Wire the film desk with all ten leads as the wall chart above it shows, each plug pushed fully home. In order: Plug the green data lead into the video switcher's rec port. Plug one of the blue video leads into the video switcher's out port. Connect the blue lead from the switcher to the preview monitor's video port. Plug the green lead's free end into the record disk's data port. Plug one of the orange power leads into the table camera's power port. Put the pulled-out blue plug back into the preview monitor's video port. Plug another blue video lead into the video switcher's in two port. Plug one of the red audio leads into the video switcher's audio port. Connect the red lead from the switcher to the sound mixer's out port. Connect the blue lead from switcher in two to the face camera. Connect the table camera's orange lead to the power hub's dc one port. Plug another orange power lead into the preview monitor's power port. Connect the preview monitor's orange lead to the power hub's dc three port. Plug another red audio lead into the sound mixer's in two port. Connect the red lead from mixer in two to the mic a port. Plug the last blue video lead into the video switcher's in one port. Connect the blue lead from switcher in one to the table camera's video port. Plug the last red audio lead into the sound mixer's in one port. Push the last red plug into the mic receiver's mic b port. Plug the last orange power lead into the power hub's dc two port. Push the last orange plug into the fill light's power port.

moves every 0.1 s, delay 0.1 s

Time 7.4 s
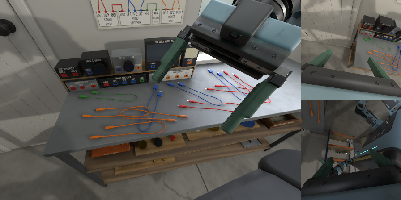C546 R514527279435557450565509425110e620525297 L392541286487571570598500518110e365533187 E481546

R491465502461522503500e513513492
R494463507459522503500e513512490
R496462512457521502500e514511489
R499462517455519502500e514512489
R502462523453517503500e514512489
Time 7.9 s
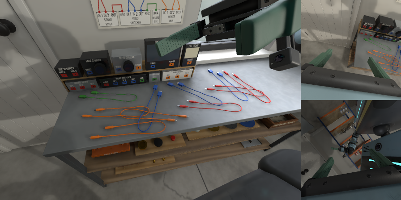C546 R511507284412513454533446422110e627531292 L392541287487571570598500518110e365533187 E481546

R506465528451516503500e514510487
R509468533450514503500e513508486
R512471537449512504500e512508486
R515475540448511506500e511508486 Le499501501
R518480543448510507500e511507484
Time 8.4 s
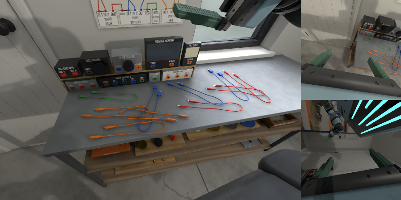C546 R517488304405472489528404501110e634536284 L392541286487571570598500518110e365533187 E481546

R521485545448508509500e511505485
R524490547448508511500e511502484
R526496548449509513500e510501484
R525501547455511513500
R520507545464514510500
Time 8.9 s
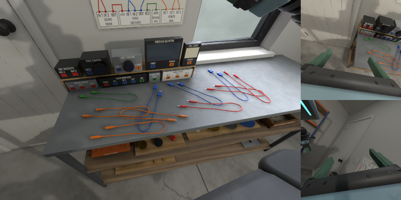C546 R529486327413462532549442565110e639537276 L392541286487571570598500518110e364533187 E481546

R516511541472516506500
R514516537475516503500
R513522533476515501500
R513527528477514499500
R513531523478513497500
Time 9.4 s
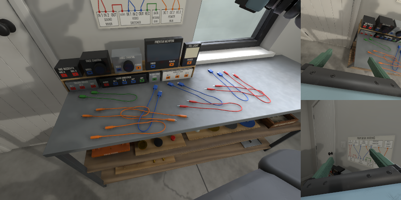C546 R538497348431486571573482566110e638537277 L392541286487571570598500518110e365533187 E481546

R512534518478512495500
R511536512479511494500e498497504
R511536507479509494500e499495502
R512535503480508494500 Le500501501
R511534499481507493500e498498503 Le501503502
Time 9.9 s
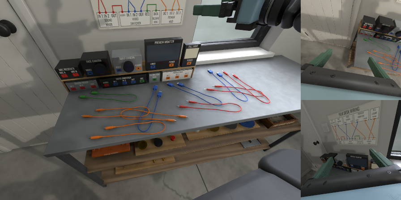C546 R544517352446523581583498556110e638536279 L392542287487571570598500518110e364533187 E481546

R510533496482506492500e498498504
R510529493483505492500e498497503
R510528491484504492500e498497502 Le501499499
R509525490486503492500
R508522490487503493500
